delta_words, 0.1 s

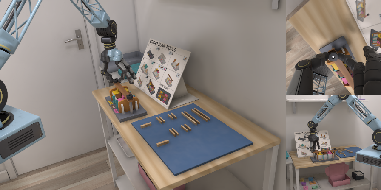R -205 514 1358, 1 100 1, 98 -1 -21, 23, tips 0 -25 175, 30 99 175, 0 22 178, -30 95 176. Camera 633, -4 42 91, 99 11 0

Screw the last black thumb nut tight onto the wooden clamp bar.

R up 1 near 2 cw 1 close 14t500503499i500500500m500496499r500499500
